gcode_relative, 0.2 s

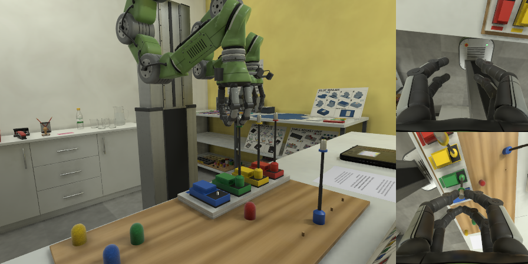R 375 -173 984, 0 0 -100, 92 -39 0, 6, tips 19 -11 146, 18 10 146, -18 5 146, -18 -4 146. L 221 180 993, 0 0 -100, -4 -100 0, 49, tips 18 33 147, 18 -32 147, -18 -32 147, -18 32 147. Base. Camera 727 -676 1057, -68 71 -17, 72 69 -3

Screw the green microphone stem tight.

T1 G91 G1 X-4.9 Y4.3 Z-0.7 A-0.2 B-0.2 C-22.7 S0.0
T2 G91 G1 X0.0 Y0.0 Z0.0 A0.0 B0.0 C0.0 S49.6
